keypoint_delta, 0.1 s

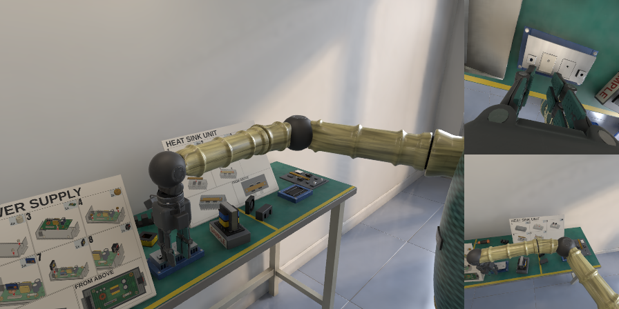R -155 506 685, 0 100 0, 74 0 67, 32. Base. Camera 566, -1 33 94, 100 2 0

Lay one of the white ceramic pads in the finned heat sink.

R500500500496500496504500504 B500500500
